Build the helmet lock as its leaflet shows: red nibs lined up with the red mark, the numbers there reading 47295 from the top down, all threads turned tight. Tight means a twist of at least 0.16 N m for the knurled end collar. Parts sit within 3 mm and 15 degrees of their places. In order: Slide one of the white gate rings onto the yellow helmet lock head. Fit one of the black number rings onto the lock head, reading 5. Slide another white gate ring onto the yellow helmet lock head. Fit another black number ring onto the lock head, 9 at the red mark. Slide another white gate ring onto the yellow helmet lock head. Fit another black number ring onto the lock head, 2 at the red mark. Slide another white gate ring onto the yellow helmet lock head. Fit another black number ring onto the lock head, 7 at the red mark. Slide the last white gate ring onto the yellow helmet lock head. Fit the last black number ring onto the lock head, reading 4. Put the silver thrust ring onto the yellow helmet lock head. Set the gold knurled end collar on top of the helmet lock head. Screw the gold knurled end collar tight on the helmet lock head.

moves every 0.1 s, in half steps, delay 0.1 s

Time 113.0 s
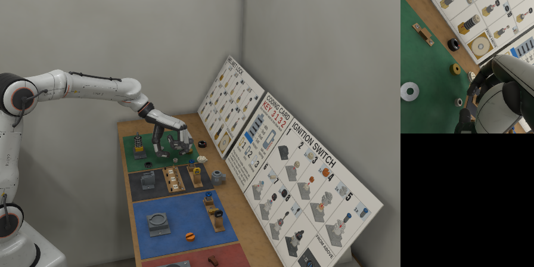C528 R475690556510593464599496516014t524541654i525592657m508561605r486558593l470555584e374596493

R501516497t500503499i500497499m500500499r500500499l500500499
R499514498t500501500i500499500m500500501r500500501l500500501
R499512498i500498499l500501500
R499506498t500502500i500496499m500501498r499500498l500501498
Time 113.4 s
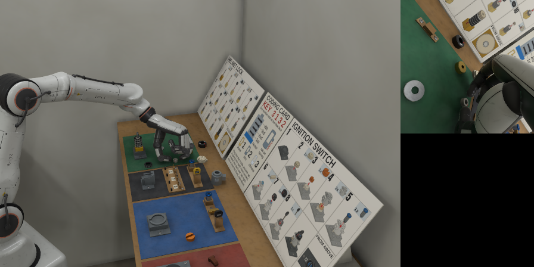C528 R476693556510593464599496517011t524543654i525591656m509561605r486557594l470555584e375597494

Rt500499500i500499500m500501500r499500500l501500500
Rt501502500i501497500m500500499r500500499l501500499
Rt501504499i501496499m500500496r500500496l501500496
Ri500497499l501500496
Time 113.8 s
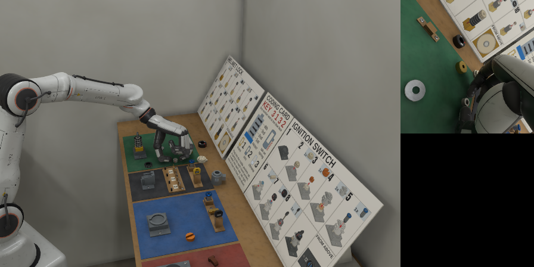C528 R476693556510593464599496517008t525546653i526587655m509561602r486557591l470556582e375597494

Rt500502500i500498500m500500495r500500496l501501496
R499498498m500500496r500501496l500501497
R499490498m500500496r500501496l500501497
R499480498i500499500m500501497l500501498
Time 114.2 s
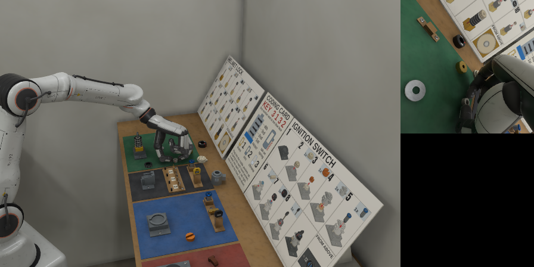C528 R476693556510593464599496516005t525548653i526585655m509562596r486558585l470557577e375597494

R497464499500508500500t500501500i500499500r500502498
R496454501501516502500i500499500m500501500
R492448515501524502500t500504501i500497501m500499511r500499510l501498509
R484454528500532500500i500497501
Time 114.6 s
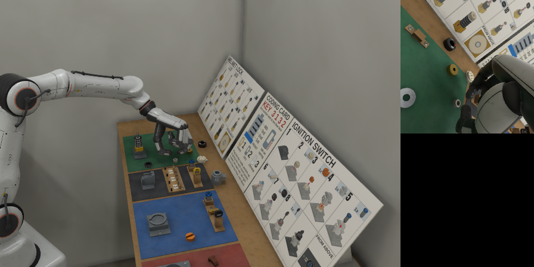C528 R475684557505593464600497505002t525549654i526584656m509562598r486558587l470557579e375598496

R478494537498532501500t500503501i500496501m500500508
R478536537498530501500t500503500i501495500
R485544524498520501500t500503500i501495500
Rt500503500i501495500
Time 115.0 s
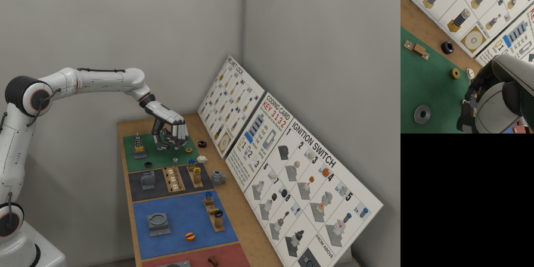C528 R470688564497593463599496484000t525553654i526579657m509562605r486557594l470556585e380604506

Rt500503500i500495500
R501498497t500504500
Rt500504500
R499498498t500499500i500504500
